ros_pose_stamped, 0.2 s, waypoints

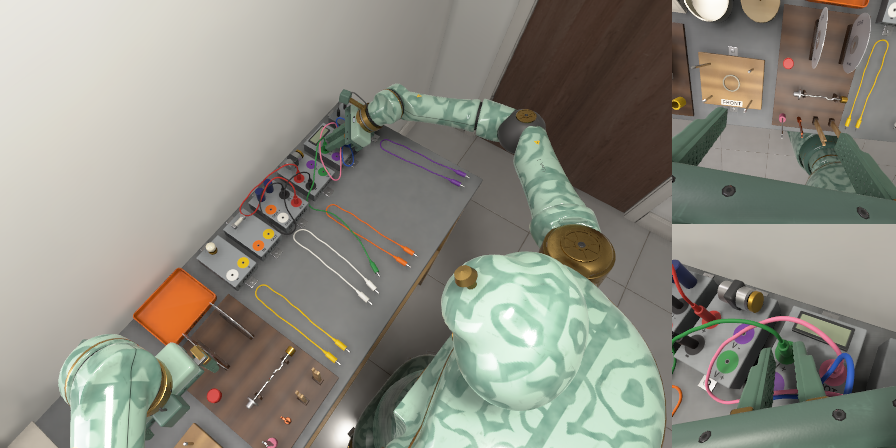R 693 -296 65, 53 46 -71, 66 -75 1, 20. L 417 329 314, 0 0 -100, 0 -100 0, 110. Base. Camera 215 219 974, 30 -34 -89, -74 -67 0
right_pose: {position: {x: 0.6926, y: -0.2961, z: 0.0648}, orientation: {x: -0.865, y: -0.330, z: -0.356, w: 0.130}}
right_gripper: {position: 0.0197}
left_pose: {position: {x: 0.4166, y: 0.3287, z: 0.3137}, orientation: {x: -1.000, y: -0.001, z: 0.000, w: 0.000}}
left_gripper: {position: 0.1100}
base: {forward: 0.0000, left: 0.0000, turn_left: 0.000}

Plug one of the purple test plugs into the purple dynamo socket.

right_pose: {position: {x: 0.6734, y: -0.3106, z: 0.0889}, orientation: {x: -0.888, y: -0.317, z: -0.315, w: 0.106}}
right_gripper: {position: 0.0237}
left_pose: {position: {x: 0.4162, y: 0.3286, z: 0.3139}, orientation: {x: -1.000, y: -0.001, z: -0.001, w: 0.000}}
